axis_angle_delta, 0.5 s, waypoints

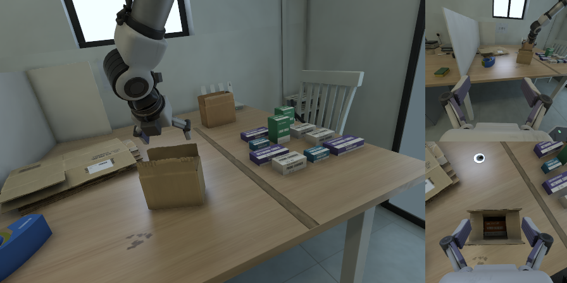R 713 -371 181, 23 -58 -78, -93 -36 -1, 96. L 609 355 256, 57 -82 -7, -82 -57 0, 96. Camera 385 55 369, 40 -83 -38, -91 -38 -13

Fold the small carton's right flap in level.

right position: -4.2 0.8 6.0; rotation: -0.04 0.77 -0.63 0.4
left position: 0.0 0.0 0.0; rotation: 0.86 -0.30 0.42 0.1
